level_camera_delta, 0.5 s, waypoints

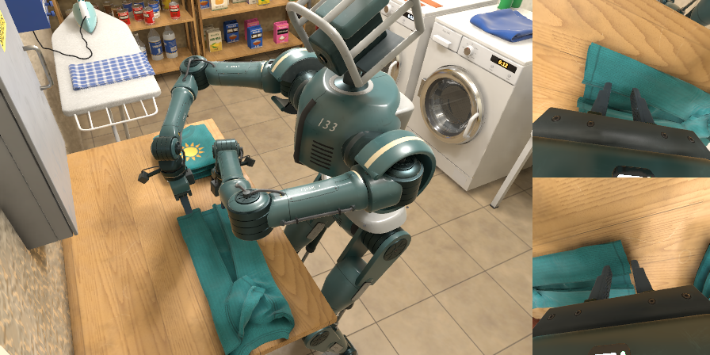R -240 870 828, 12 99 -4, -40 9 91, 35. L -115 873 815, -4 100 -6, 52 -4 -86, 34. Base. Camera 928, 0 68 74, 100 0 0

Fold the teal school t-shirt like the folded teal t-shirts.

R500505500500500500500 L483512555494514500500 B500500500
